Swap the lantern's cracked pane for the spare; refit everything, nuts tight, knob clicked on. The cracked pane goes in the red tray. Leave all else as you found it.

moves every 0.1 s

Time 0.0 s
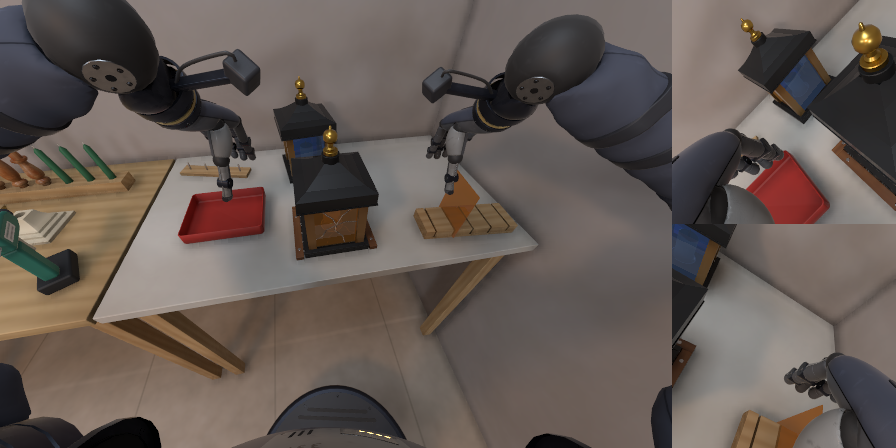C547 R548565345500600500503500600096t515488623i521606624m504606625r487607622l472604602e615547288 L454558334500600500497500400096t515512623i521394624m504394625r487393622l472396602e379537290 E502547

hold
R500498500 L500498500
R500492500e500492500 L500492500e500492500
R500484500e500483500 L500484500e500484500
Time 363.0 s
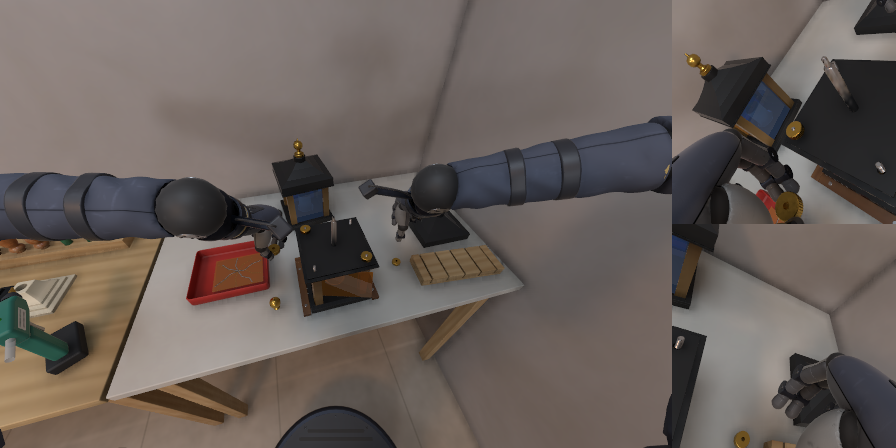C545 R536603348500600500511500599037t515521624i524573625m506573625r491540566l479539560e603524293 L465595327500600500481500402018t514470624i523437625m506436625r490457556l478458551e381535289 E500545

R512549510500474501500e527547495 L522500500500463500500
R511554510500476500500e521545496 L518500499500463500500
R511557510500476500500e515543497 L516500498500463500500
R511554509500478501500e510538497 L514500497500463500500e551490523
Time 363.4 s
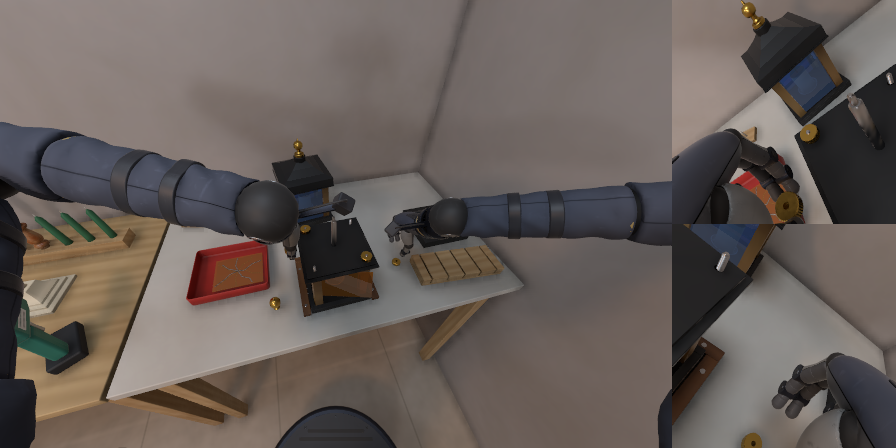C545 R540625352500600500473500596037t515521624i524573625m506573625r491540566l479539560e611543292 L474595326500600500534500406018t514470624i523437625m506436625r490457556l478458551e403529304 E500545

R509545507501482501500 L513500496500463500500e551480514
R506533505501487501500 L511500496500463501500e551469505
R503516502 L510499496500463500500e547471500
L510499495500463500500e539485501
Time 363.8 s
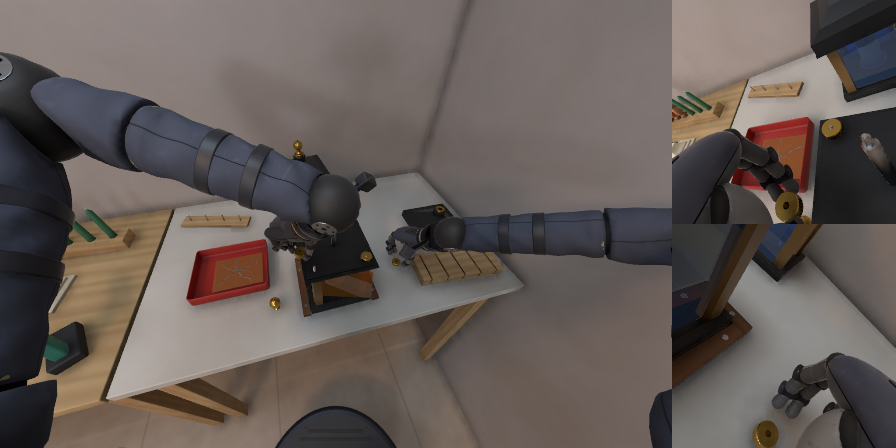C545 R543639354500600500455500589037t515521624i524573625m506573625r491540566l479539560e612551292 L478595325500600500574500432018t514470624i523437625m506436625r490457556l478458551e424519308 E500545

R499500500500500500500 L509499495500463500500e535489500
L509500495500463500500e532488498
L509499495499463500500e532482493
L508500495499466500500e541466479
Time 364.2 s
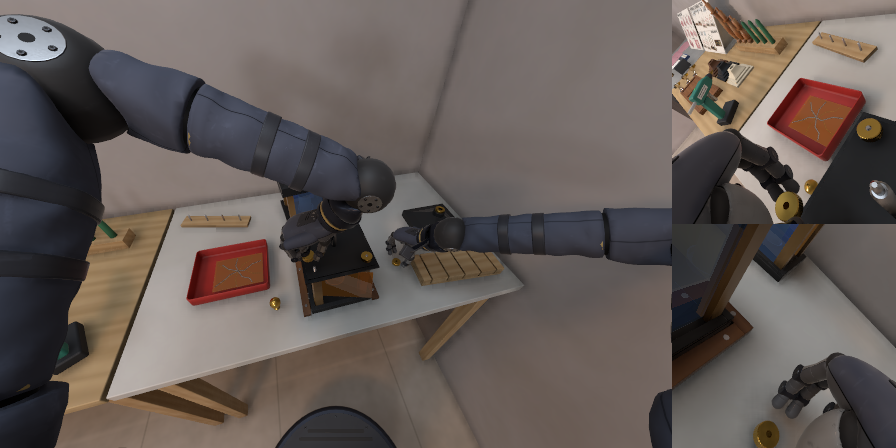C545 R543639354500600500455500589037t515521624i524573625m506573625r491540566l479539560e612551292 L483595322500600500599500488018t514470624i523437625m506436625r490457556l478458551e439514307 E500545

L507499496500472500500e544461471
L505498497501479500500e535472475
L502498498500489499500e517488487
hold
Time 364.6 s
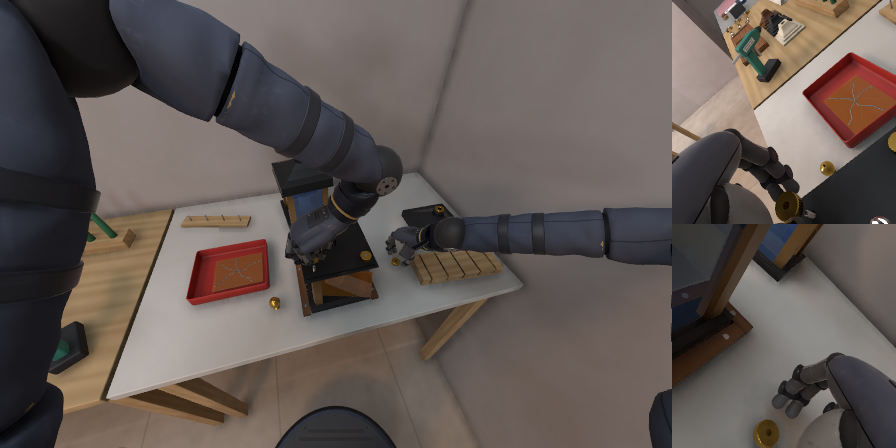C545 R543639354499600500455499589037t515521624i524573625m506573625r491540566l479539560e611550293 L485594322500600501598500519018t514470624i523437625m506436625r490457556l478458551e452502298 E500545

hold
L499500500
hold
hold
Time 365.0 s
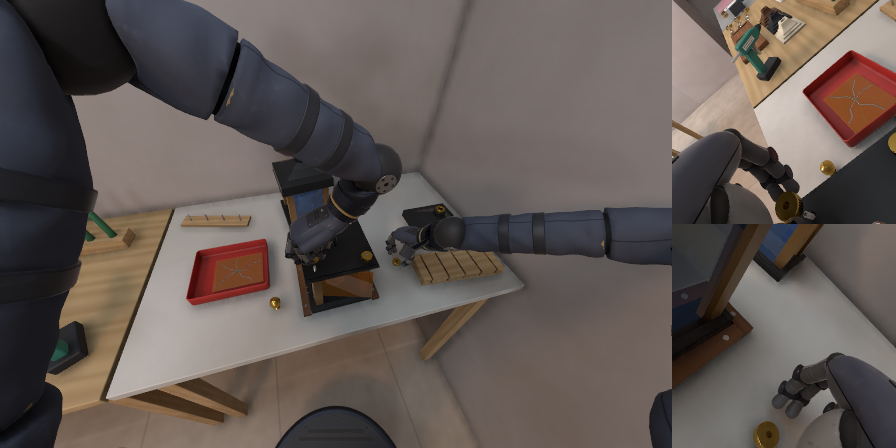C545 R543639354500600500455499589037t515521624i524573625m506573625r491540566l479539560e612550292 L485594322500600500598500519018t514470624i523437625m506436625r490457556l478458551e452502297 E500545

L501500499
hold
hold
hold
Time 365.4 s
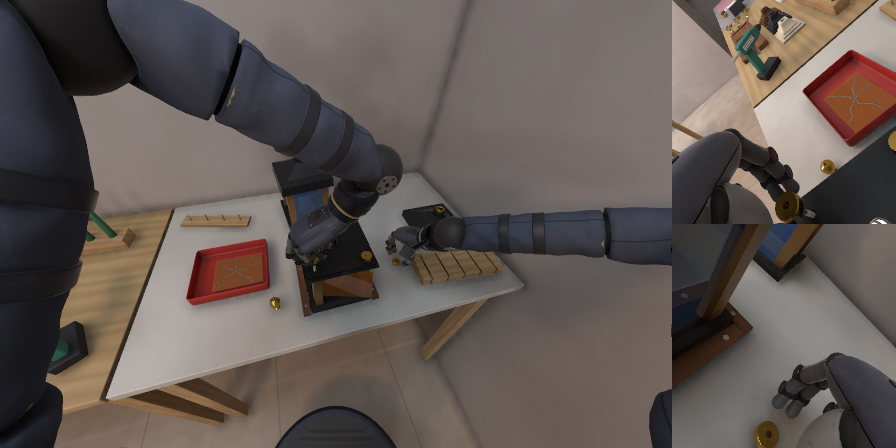C545 R543639354500600500455500589037t515521624i524573625m506573625r491540566l479539560e612550292 L485594321500600500598500519018t514470624i523437625m506436625r490457556l478458551e453502297 E500545

L500506500
L499512501e507503502
L499514501e509503501
L500511500e507503501
